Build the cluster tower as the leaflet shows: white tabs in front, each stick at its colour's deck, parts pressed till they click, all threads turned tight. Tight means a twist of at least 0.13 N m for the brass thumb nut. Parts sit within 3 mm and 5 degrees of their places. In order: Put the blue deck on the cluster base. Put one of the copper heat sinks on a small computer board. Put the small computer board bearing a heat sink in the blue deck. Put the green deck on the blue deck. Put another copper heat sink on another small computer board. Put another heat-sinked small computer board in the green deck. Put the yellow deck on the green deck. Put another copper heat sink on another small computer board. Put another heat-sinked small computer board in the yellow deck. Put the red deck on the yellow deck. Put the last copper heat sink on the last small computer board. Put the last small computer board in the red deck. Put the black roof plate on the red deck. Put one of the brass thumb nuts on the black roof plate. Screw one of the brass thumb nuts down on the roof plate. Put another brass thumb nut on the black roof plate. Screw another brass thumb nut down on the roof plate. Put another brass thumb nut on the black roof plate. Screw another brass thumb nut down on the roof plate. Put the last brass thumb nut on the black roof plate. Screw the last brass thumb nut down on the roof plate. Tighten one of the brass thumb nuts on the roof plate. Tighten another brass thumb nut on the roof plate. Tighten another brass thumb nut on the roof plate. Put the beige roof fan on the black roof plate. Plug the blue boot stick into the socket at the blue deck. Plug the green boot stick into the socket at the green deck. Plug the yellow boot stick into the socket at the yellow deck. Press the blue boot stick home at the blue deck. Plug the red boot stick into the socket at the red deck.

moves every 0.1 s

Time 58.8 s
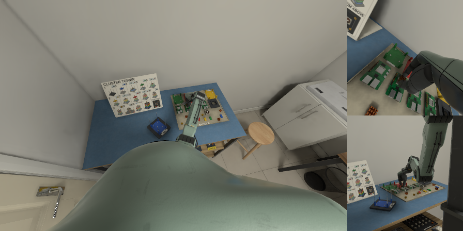C558 R531709407500600500479500598004t522540648i521573650m508554576r486552568e515652297

R500503499501495499500
R501505499502491498500
R502506500502492498500
R501505500501494499500
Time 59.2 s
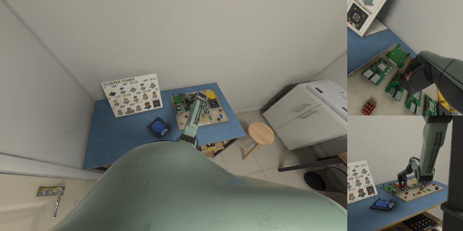C558 R531711407503600503469498595004t522540648i521573650m508554576r486552568e516651297

R500505500t501529489
R500503500
R500502500
hold
hold
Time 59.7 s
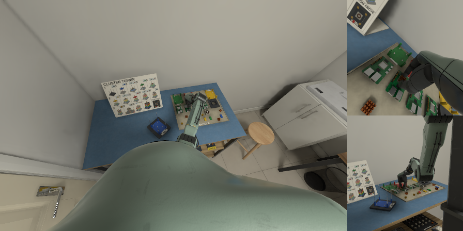C558 R531712407503600503467498594004t522540648i521573650m508554576r486552568e516651298

R500506500499500500500
R500511500498500499500
R499516500497500499500
R499520499497500499500
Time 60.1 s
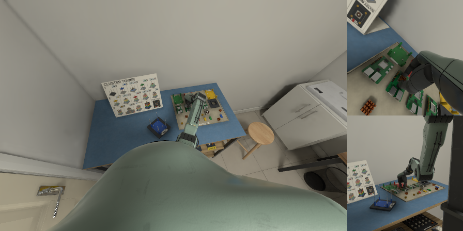C558 R532713409504600501467500595004t522540648i521572650m508554576r486552568e517650301

R499520499497500499500
R500518498
R500510498499499501500
R500502497501499501500t501523492i504478492
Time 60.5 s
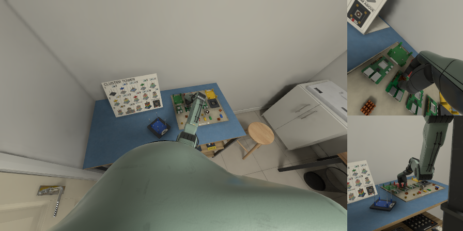C558 R532713408503600501467500594004t522539649i521572650m508554576r486552568e517650300

R500500498502500501500t500508498i501492498
Rt500499500i500499500
Rt500499500i500500499
Rt500499500i500500499
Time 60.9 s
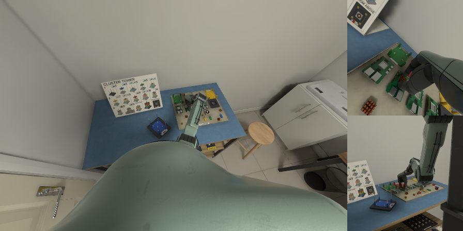C558 R531712407503600503467498594007t522537649i521574650m508554576r486552568e516651298

Rt500499500
Rt500497500i500502500
Rt499495500i499505500m500499503r500498503
Rt498495500i499506500m500500505r500499506
